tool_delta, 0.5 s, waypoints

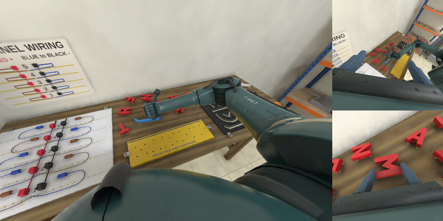R -60 475 503, 3 62 79, 100 0 -3, 66. L -434 -6 206, 65 40 65, 72 -5 -69, 110. Base. Head -20 46. Camera 505, 0 72 70, 100 0 0

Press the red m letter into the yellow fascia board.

R530496463522500483490 L500500500 B500500500 E501499
